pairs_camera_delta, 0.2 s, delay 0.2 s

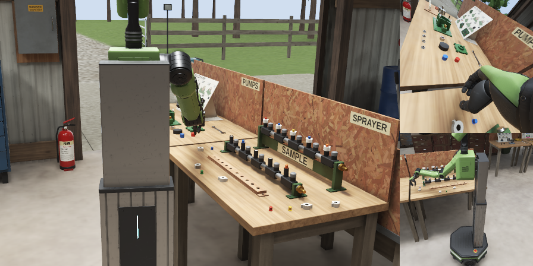R -19 -9 2483, -2 96 26, 29 -25 93, 19, tips 15 30 124, 23 64 125, 7 64 126, -10 40 66. Base. Camera 743, 2 -96 -27

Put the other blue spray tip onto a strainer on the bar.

position x=+72 y=+45 z=-19 rotation rx=-0.2 ry=+10.2 rz=+2.9 grip=-1 thumb thumb_x=+0 thumb_y=+0 thumb_z=+0 index index_x=+0 index_y=+0 index_z=+0 middle middle_x=+0 middle_y=+0 middle_z=+0 ring ring_x=+0 ring_y=+0 ring_z=+0 | base forward=+0 left=+0 turn_left=+0.0
